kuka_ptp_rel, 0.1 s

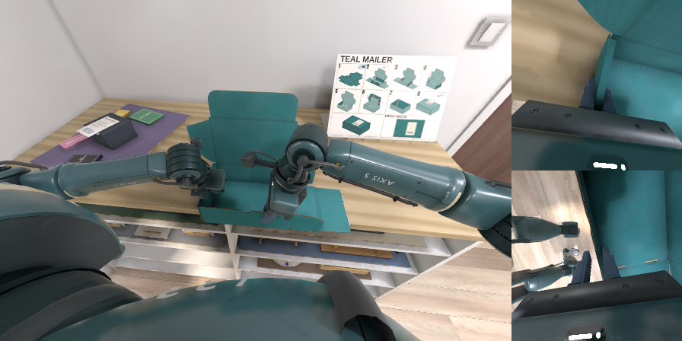R joints 77 8 -84 100 -98 81 -15, 354 98 73, -7 25 -97, 97 26 -1, 22. L joints 33 66 -50 132 -139 86 74, 399 286 26, 41 12 -90, 28 -96 0, 9. Torso joints 382. Base. Head 22 45. Camera 105 30 473, 66 26 -71, 37 -93 0

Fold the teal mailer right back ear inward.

R: PTP_REL {A1 0.02, A2 2.92, A3 2.05, A4 1.31, A5 1.48, A6 -0.12, A7 3.43}
R: GRIP(9.5)
L: GRIP(0.5)
